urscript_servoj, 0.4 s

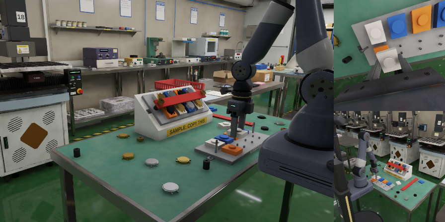R joints -10 24 130 1 26 6, 295 44 88, 0 1 -100, 6 -100 -1, 49. Torso joints 527. Base. Camera -129 871 404, 66 -70 -27, -72 -69 3
servoj([-0.1780, 0.4160, 2.2765, 0.0167, 0.4470, 0.1002])
rq_move(141)
set_torso([0.527])
set_base([0.000, 0.000, 0.0000])

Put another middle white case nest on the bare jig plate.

servoj([-0.0022, 0.5546, 2.2876, -0.0014, 0.2965, -0.0135])
rq_move(166)
set_base([0.000, 0.000, 0.0002])
